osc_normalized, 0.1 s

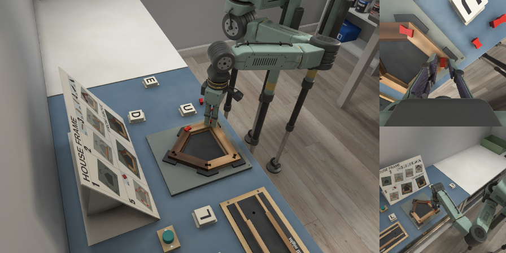R 497 307 54, 1 0 -100, -74 -68 -1, 25. Base. Camera 895 918 755, -32 -62 -72, -91 42 4

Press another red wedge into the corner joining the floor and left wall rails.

[-0.002, -0.012, 0.063, 0.000, 0.000, 0.014, 0.58, 0.000, 0.000, 0.000]
